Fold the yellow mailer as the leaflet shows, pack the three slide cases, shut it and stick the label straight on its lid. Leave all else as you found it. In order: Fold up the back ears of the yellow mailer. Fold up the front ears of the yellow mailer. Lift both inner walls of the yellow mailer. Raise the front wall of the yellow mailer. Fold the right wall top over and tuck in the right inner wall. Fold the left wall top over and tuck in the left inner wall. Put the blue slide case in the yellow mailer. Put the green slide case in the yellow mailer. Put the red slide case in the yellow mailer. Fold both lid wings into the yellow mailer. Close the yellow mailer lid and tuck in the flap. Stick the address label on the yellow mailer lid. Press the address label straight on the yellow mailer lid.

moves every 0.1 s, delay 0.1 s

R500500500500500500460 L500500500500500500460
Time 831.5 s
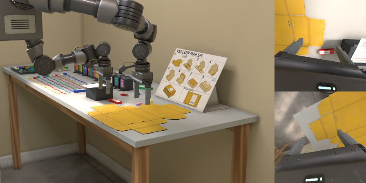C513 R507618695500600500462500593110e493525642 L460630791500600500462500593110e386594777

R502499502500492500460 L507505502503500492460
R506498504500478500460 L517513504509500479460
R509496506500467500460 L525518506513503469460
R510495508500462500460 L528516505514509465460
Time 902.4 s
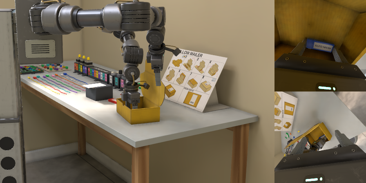C513 R526594702510590543490544411096e500524614 L495650734500600500534500406094e486547784

hold
hold
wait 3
L499499502
hold
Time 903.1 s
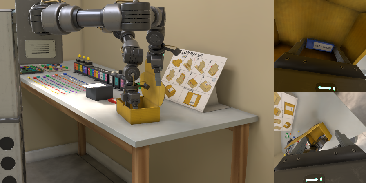C513 R526594702510590543490544411096e500524614 L495650734500600500533500406094e486547785

hold
L500500500
hold
hold
L500482500
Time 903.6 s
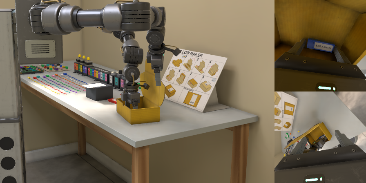C513 R526594702510590543490544411096e500524614 L495650735500600500534500406094e486547785

L500462500500499500512e504471505
L500445503e505456508
L497439508501497499500e503453513
L495440521502492498500e499457524
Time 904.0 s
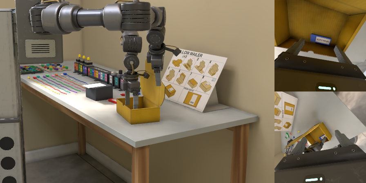C513 R526594702510590543490544411096e500524614 L495630736501600500535500406106e487532789

L493444534503487497500e496456533
L491450544503484496500e491448533
L491452549503484496500e486446535
L493458554503484497500e481448538
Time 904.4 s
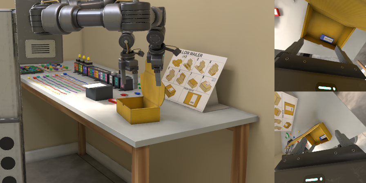C513 R526594702510590543490544411096e500524614 L492609752506600505553501415106e484512802

L496466559503486497500e478458543
L501477563503489498500e476472548
L505486566502491498500e474485553
L509494568502493499500
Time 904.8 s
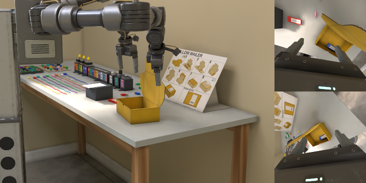C513 R526594701510590543490544411096e500524614 L492598777509599509567501425106e474499822

L510500567501495499500
L512506567501497500500
L513510566501498499500
L513514565501498499500
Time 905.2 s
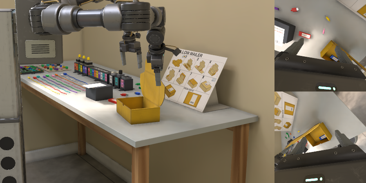C513 R526594702510590543490544411096e500524614 L497600803509599510570501429106e463503842

L513517565501498499500
L514519563501498499500
L513521562501497499500
L514523562501497499500e483525521
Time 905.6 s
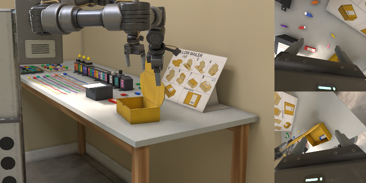C513 R526594702510590543490544411096e500524614 L502608830510599511573501431106e453511855

L513525560501497499500e486526517
L513527560501497499500e491527512
L513529559502497499500e494526508
L513530558502497498500e498525504
